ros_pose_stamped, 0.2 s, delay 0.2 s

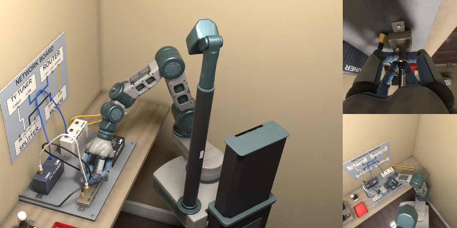R 214 423 63, -31 50 -81, -90 12 41, 15, tips 0 -17 158, 18 0 158, 0 16 158, -17 0 158. Base. Camera -910 912 1312, 64 -47 -61, -55 -83 7
pose: {position: {x: 0.2142, y: 0.4230, z: 0.0632}, orientation: {x: -0.589, y: 0.747, z: 0.306, w: 0.037}}
gripper: {position: 0.0145}
thumb: {thumb_x: 0.0000, thumb_y: -0.0173, thumb_z: 0.1580}
index: {index_x: 0.0183, index_y: 0.0000, index_z: 0.1584}
middle: {middle_x: 0.0000, middle_y: 0.0162, middle_z: 0.1581}
ring: {ring_x: -0.0169, ring_y: 0.0000, ring_z: 0.1578}
base: {forward: 0.0000, left: 0.0000, turn_left: 0.000}

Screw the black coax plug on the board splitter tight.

pose: {position: {x: 0.2106, y: 0.4227, z: 0.0625}, orientation: {x: -0.327, y: 0.895, z: 0.276, w: 0.128}}
gripper: {position: 0.0000}
thumb: {thumb_x: 0.0000, thumb_y: -0.0026, thumb_z: 0.1495}
index: {index_x: -0.0050, index_y: 0.0000, index_z: 0.1444}
middle: {middle_x: 0.0000, middle_y: -0.0040, middle_z: 0.1452}
ring: {ring_x: 0.0031, ring_y: 0.0000, ring_z: 0.1452}
